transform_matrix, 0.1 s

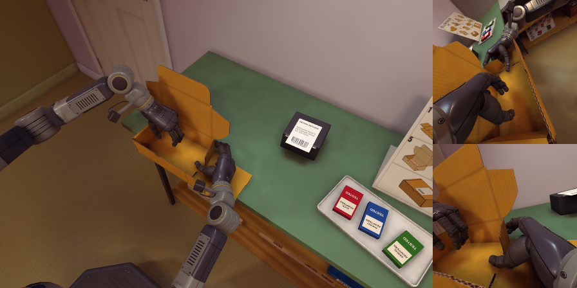R 614 -109 839, 27 85 -45, 93 -10 35, 70, tips 26 8 125, 24 93 125, 7 93 125, -9 40 65, -20 40 59. L 575 27 872, 2 3 -100, -23 97 3, 44, tips 15 -17 124, 23 -76 125, 6 -76 126, -10 -41 67, -21 -39 60. Base. Camera 224 -458 1598, 47 37 -80, 59 -81 -3
right matrix: -0.256 0.929 0.265 0.614 0.514 -0.101 0.852 -0.109 0.819 0.355 -0.452 0.839; gripper: 0.070; thumb: 0.026 0.008 0.125; index: 0.024 0.093 0.125; middle: 0.007 0.093 0.125; ring: -0.009 0.040 0.065; little: -0.020 0.040 0.059
left matrix: -0.972 -0.233 0.023 0.575 -0.232 0.972 0.031 0.027 -0.030 0.025 -0.999 0.872; gripper: 0.044; thumb: 0.015 -0.017 0.124; index: 0.023 -0.076 0.125; middle: 0.006 -0.076 0.126; ring: -0.010 -0.041 0.067; little: -0.021 -0.039 0.060
base: 0.000 0.000 0.000

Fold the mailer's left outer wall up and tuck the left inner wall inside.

right matrix: -0.250 0.936 0.247 0.612 0.503 -0.092 0.859 -0.101 0.827 0.339 -0.448 0.822; gripper: 0.076; thumb: 0.015 0.001 0.124; index: 0.024 0.092 0.125; ring: -0.010 0.040 0.064; little: -0.021 0.040 0.059
left matrix: -0.972 -0.232 0.027 0.576 -0.231 0.973 0.028 0.026 -0.033 0.021 -0.999 0.842; thumb: 0.015 -0.018 0.124
